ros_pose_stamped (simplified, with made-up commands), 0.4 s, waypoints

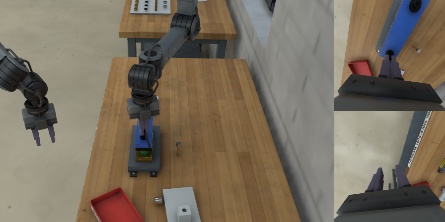R 361 -280 143, 0 0 -100, -23 97 0, 36. L 381 42 165, -1 1 -100, -11 99 1, 5. Base. Camera 1294 -39 963, -78 13 -62, 15 99 2
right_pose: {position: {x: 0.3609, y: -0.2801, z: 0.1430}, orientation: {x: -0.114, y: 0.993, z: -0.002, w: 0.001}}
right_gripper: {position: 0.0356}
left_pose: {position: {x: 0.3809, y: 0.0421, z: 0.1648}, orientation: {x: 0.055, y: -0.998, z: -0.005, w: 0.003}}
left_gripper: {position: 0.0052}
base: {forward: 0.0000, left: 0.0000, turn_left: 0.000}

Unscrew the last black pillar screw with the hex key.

right_pose: {position: {x: 0.3609, y: -0.2799, z: 0.1430}, orientation: {x: -0.114, y: 0.993, z: -0.002, w: 0.001}}
left_pose: {position: {x: 0.3788, y: 0.0473, z: 0.1638}, orientation: {x: 0.467, y: -0.884, z: -0.004, w: 0.002}}
left_gripper: {position: 0.0000}
